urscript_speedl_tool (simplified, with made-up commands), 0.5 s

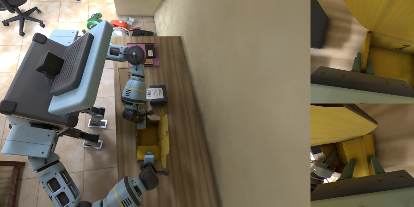R 86 949 52, 9 87 48, 8 48 -88, 47. L 93 997 263, 58 81 3, 2 1 -100, 9. Base. Camera 1022, 11 92 37, 99 -12 0

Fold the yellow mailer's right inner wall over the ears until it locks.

right: speedl(in_tool([0.025, 0.020, 0.067, -0.88, 0.78, -0.20]), a=5)
right: rq_move(147)
left: speedl(in_tool([0.000, 0.000, 0.000, 0.00, 0.00, 0.00]), a=5)
left: rq_move(239)
set_base([0.000, 0.000, -0.002])
